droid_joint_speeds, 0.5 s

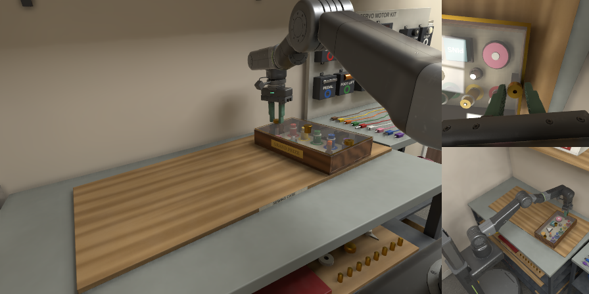R joints 13 78 17 0 85 -119, 794 -231 91, 0 0 -100, 96 27 0, 31. Torso joints 522. Base. Camera 27 353 381, 85 -37 -38, -44 -90 -9

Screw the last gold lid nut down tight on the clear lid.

[0.00, 0.01, -0.01, 0.00, 0.01, -1.01, 0.71, 0.000, 0.000, 0.000, 0.000]
